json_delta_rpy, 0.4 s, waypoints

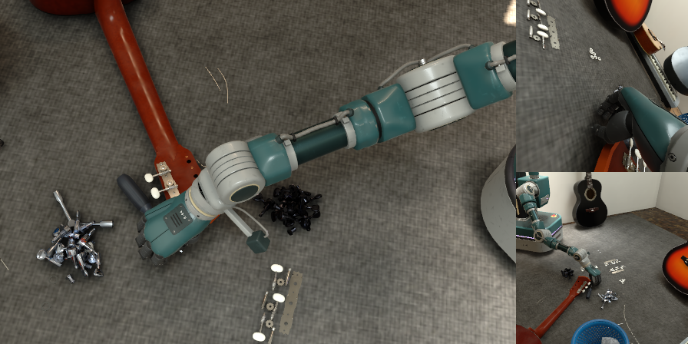R 657 -416 18, 1 -14 -99, 100 -6 2, 17, tips 14 31 125, 21 63 125, 4 63 126, -13 63 122, -28 66 109. Camera 823 -86 1004, -34 -33 -88, -80 60 8

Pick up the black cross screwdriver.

{"arm": {"position": {"x": 0.5, "y": 26.9, "z": -1.2}, "grip": 0.19, "thumb": {"thumb_x": 2.3, "thumb_y": -1.1, "thumb_z": -0.1}, "index": {"index_x": 0.2, "index_y": 0.0, "index_z": -0.5}, "middle": {"middle_x": 0.0, "middle_y": 0.1, "middle_z": 0.0}, "ring": {"ring_x": 0.0, "ring_y": -0.7, "ring_z": 0.1}, "little": {"little_x": 0.1, "little_y": 0.1, "little_z": 0.0}}}
